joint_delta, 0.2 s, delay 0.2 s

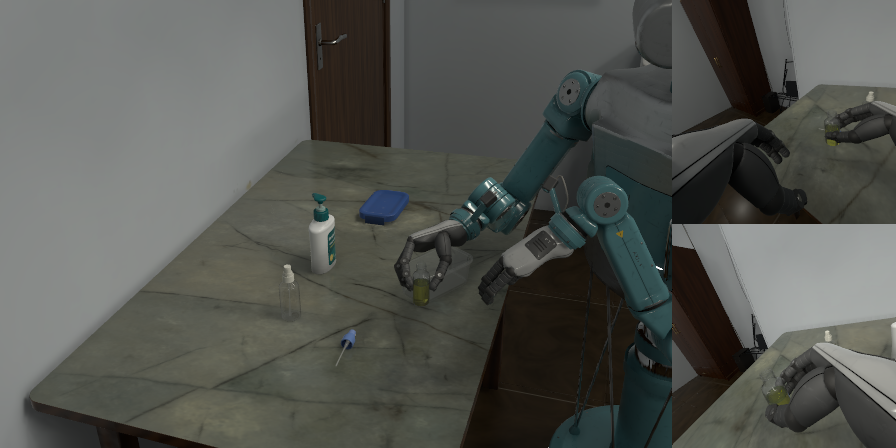R joints 32 19 -35 121 -6 -70 105, 578 -78 148, 55 66 -52, 77 -64 0, 25, tips 15 26 124, 21 65 126, 4 66 124. L joints 39 0 -30 129 2 -109 59, 488 31 173, 12 -46 -88, -97 -25 0, 50, tips 15 -15 124, 21 -79 125, 4 -80 125. Torso joints 227. Camera 1168 910 866, -35 -81 -46, -91 42 -4

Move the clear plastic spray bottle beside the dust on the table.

R427483469395399643560485t501515496i500489497m500496499 L500500500501500499500501t500500500i500500500m500500500
